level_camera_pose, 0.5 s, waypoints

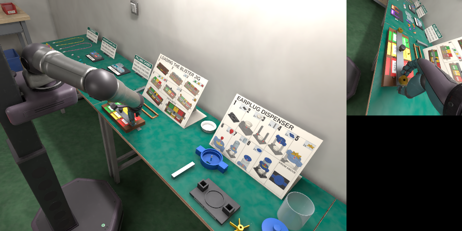R -184 831 992, 1 100 -2, -25 2 97, 35, tips 15 22 124, 24 71 125, 6 72 125, -10 40 66, -21 39 59. Base. Camera 1683, 3 62 79, 100 -5 0
R454708498501600498475502597035t500500500i500500500m500500500r500500500l500500500 B500500500

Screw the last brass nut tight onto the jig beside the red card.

R454707498500600500401500512035
